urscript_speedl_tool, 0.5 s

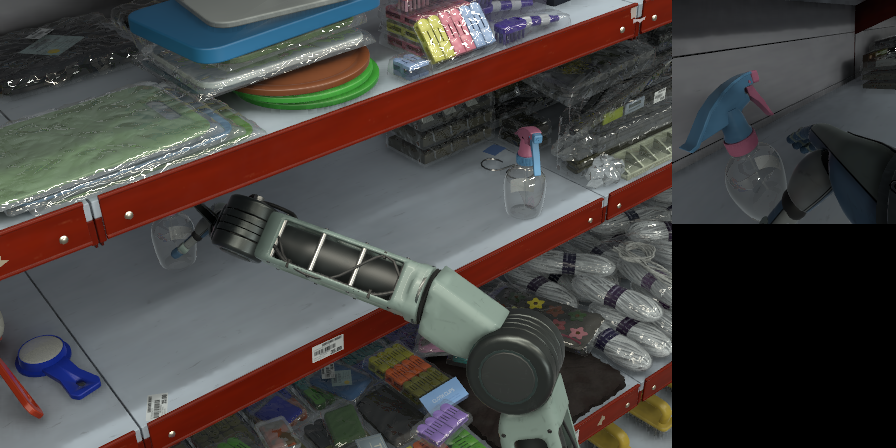R -284 777 1221, -76 60 27, 33 0 94, 81, tips 13 -17 100, 18 96 100, 3 97 102, -10 97 98, -24 94 81. Camera 833, -3 53 84, 100 6 0

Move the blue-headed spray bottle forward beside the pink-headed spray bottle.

speedl(in_tool([0.031, 0.000, 0.064, 0.00, -0.02, 0.00]), a=5)
rq_move(0)
set_thumb([0.000, 0.000, 0.000])
set_index([0.000, 0.000, 0.000])
set_middle([0.000, 0.000, 0.000])
set_ring([0.000, 0.000, 0.000])
set_little([0.000, 0.000, 0.000])
